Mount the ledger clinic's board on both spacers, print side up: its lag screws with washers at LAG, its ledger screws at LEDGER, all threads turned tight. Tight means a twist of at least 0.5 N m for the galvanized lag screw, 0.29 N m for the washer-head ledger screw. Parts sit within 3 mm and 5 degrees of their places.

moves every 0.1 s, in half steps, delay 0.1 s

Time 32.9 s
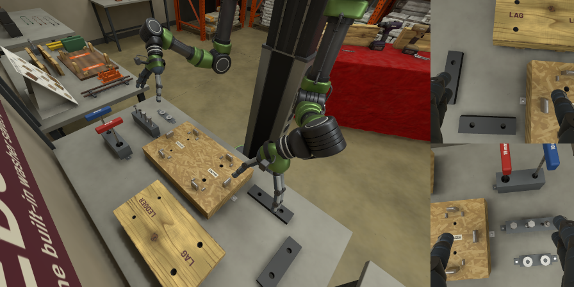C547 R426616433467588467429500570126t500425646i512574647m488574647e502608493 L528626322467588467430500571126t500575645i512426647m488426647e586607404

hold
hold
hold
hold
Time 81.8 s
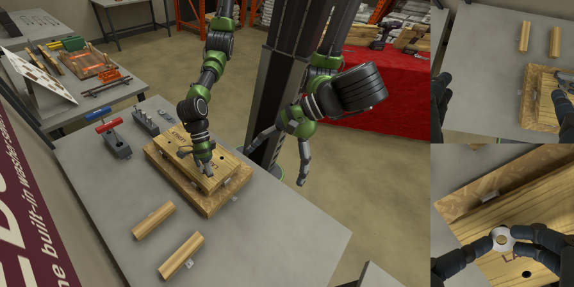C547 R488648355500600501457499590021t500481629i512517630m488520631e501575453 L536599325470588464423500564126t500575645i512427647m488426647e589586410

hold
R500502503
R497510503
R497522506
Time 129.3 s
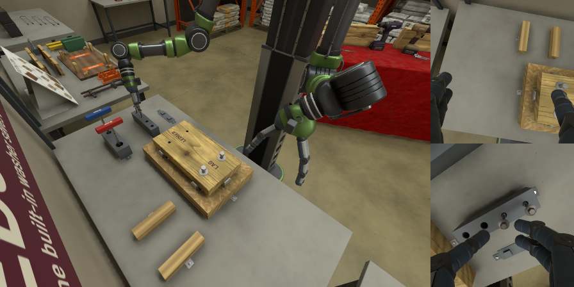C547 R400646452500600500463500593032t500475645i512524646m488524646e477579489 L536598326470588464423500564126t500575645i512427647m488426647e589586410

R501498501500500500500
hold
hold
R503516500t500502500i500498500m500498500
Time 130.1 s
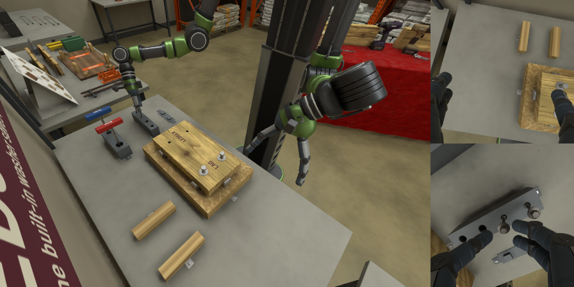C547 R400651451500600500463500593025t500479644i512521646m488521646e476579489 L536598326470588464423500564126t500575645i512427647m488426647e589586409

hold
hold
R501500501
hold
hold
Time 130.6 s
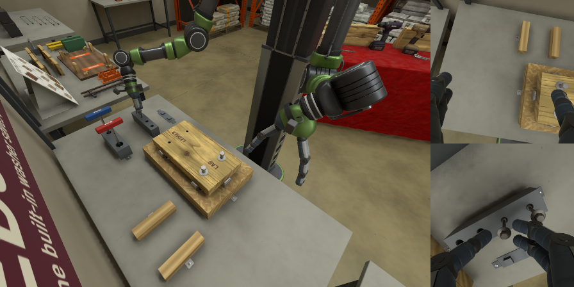C547 R400654451500600500463500593027t500477645i512522647m488522647e475579489 L536598326470588464423500564126t500575645i512427647m488426647e589586409

hold
hold
R503498500
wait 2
Rt500504500i500495500m500495500
hold
Rt500504500i500495500m500494500
Rt500504500i500495500m500494500
Rt500504500i500495500m500494500
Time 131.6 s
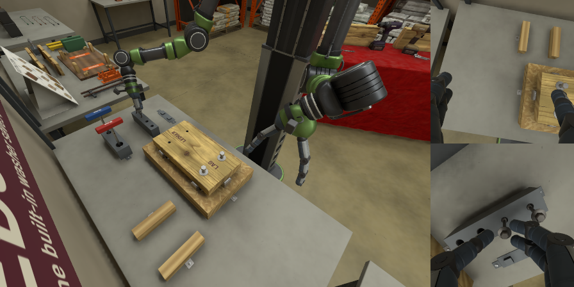C547 R400654451500600500463500593020t500481645i512518647m488517647e475579489 L536598326470588464423500564126t500575645i512427647m488426647e589586409

Rt500504500i500495500m500494500
Rt500504501i500495500m500494500
Rt500504501i500495500m500494500
Rt500502500i500494500m500494500
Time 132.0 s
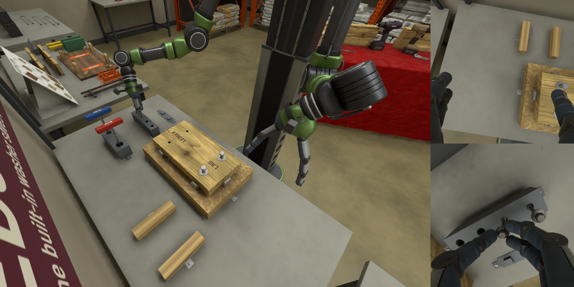C547 R400654451500600500463500593009t500485645i512512647m488511647e475579489 L536598326470588464423500564126t500575645i512427647m488426647e589586409

Rt500503498i500497498m500497498
Rt500506497i500496498m500497498
Rm500497498
R501492499t500507498i500495499m500495499
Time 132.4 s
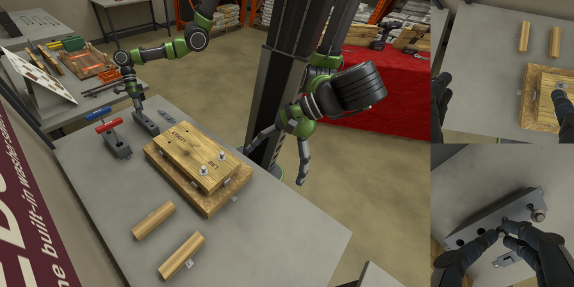C547 R400654451500600500463500593005t500487645i512510646m488507646e475579489 L536598326470588464423500564126t500575645i512427647m488426647e589586409

R503476500t500507497i500494498m500495498
R503450500t500507497m500495498
R501420501t500507498i500494498m500495498
R509398494t500507497i500493497m500494497
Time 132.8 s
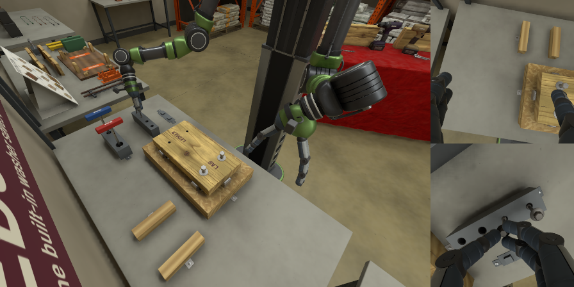C547 R400651451500600500463500593000t500490644i512509646m488506646e476579489 L536599326470588464423500564126t500575645i512427647m488426647e589586409

R521388482501498499500
R544396459t500508497i500492497
R569416436501494499500t500508497m500494498
R589436416500494500500t500508496i500491496m500493497
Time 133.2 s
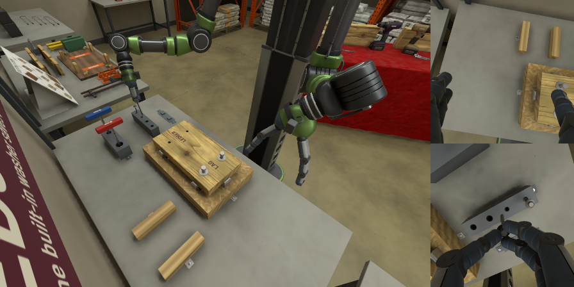C547 R402636449500600500463500593000t500491644i512509647m488505646e479580489 L536598326470588464423500564126t500575645i512427647m488426647e589586409

R600448405500492500500
R603452399500492500500
R602458395500488500500
R600464391499482499500
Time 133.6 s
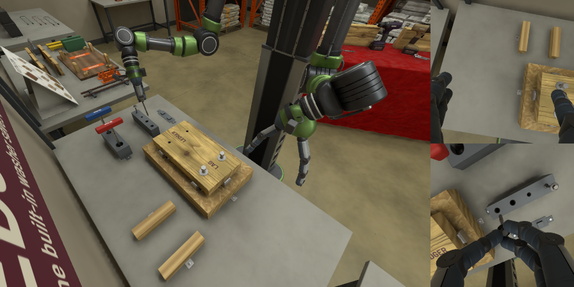C547 R416626435500600500459499591000t500492643i512510647m488504645e487583486 L536599326470588464423500564126t500575645i512427647m488426647e589586409

R597472385499476499500
R595478382499470499500
R593484381499466499500
R590486381499464499500
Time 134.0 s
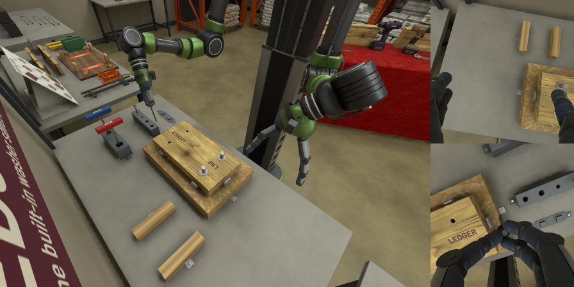C547 R431622418500600501449499586000t500492643i512510647m488504645e491583482 L536598326470588464423500564126t500575645i512427647m488426647e589586409

R588488384499464499500
R577490399499468499500
R563492419499474499500
R543494447499482499500
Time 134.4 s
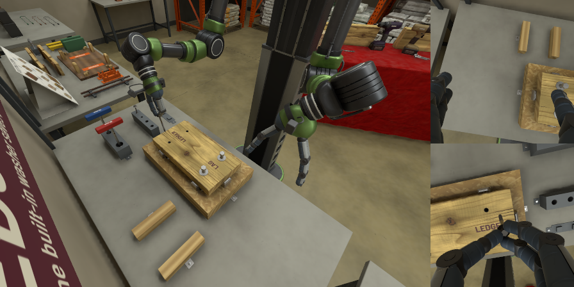C547 R444620400500600501434500575000t500492643i512510647m488504645e491581474 L536599325470588464423500564126t500575645i512427647m488426647e589586409

R524494471
hold
Rt500507498i500489495
hold
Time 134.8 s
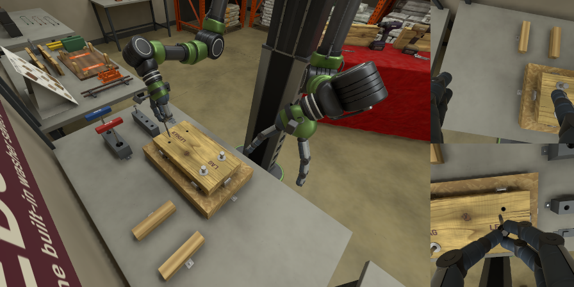C547 R449619393501600500429500570000t500492643i512510647m488504645e490580470 L536599325470588464423500564126t500575645i512427647m488426647e589586410

hold
R491516506
R483534508
R483548508
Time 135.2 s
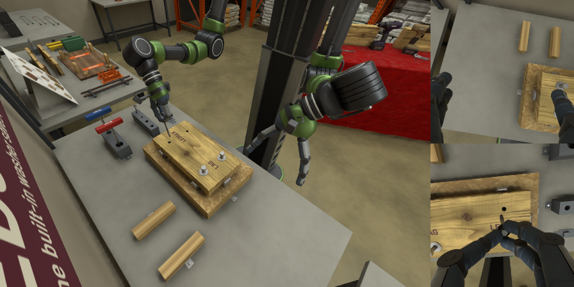C547 R449620393501600500429500570000t500492644i512510647m488504646e490580470 L536599326470588464423500564126t500575645i512427647m488426647e589586410

R487552507
R496554504
R503556503
R510560502
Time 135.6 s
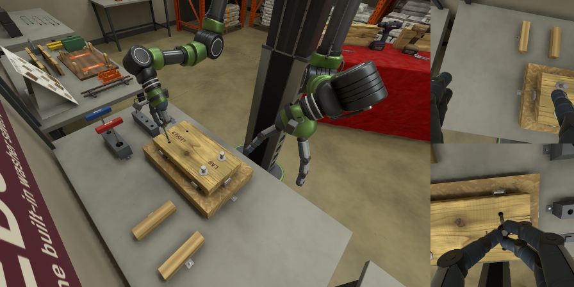C547 R447627393501600500429500570000t500492644i512510647m488504646e490580471 L536599326470588464423500564126t500575645i512427647m488426647e589586409

R514564500
R514570500
R511570500
R508560500t500505498i500492497m500497499
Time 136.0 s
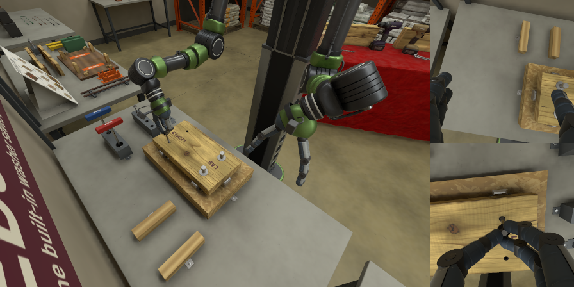C547 R448637393501600500429500570000t500492644i512510647m488503645e491580472 L536599326470588464423500564126t500575645i512427647m488426647e589586410

R504546501m500498499
R503528503
hold
hold
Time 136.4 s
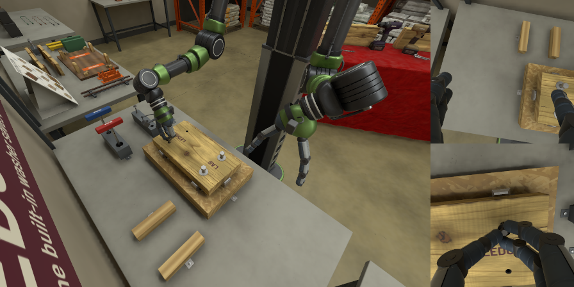C547 R449645393501600500429500570000t500492644i512510647m488502645e491581471 L536599326470588464423500564126t500575645i512427647m488426647e589586410

Rt500506498i500491497m500497499
Rt500507497i500490496
R501502501500500500500t500508496i500489496m500496498
hold
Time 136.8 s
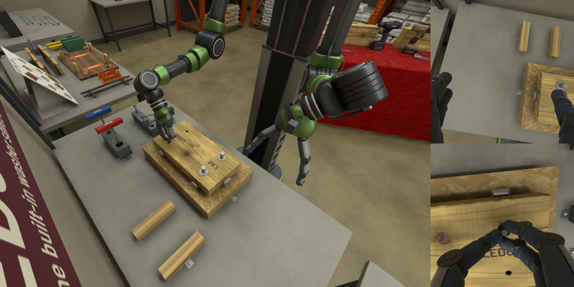C547 R449646393500600500429500570000t500492644i512510647m488502645e491580471 L536598326470588464423500564126t500575645i512427647m488426647e589586409

Rt500502498i500495497m500502500
Rt500491501i500505499m500514502
Rt500484502i500513499m500522502
Rt500483502i500514500m500524503
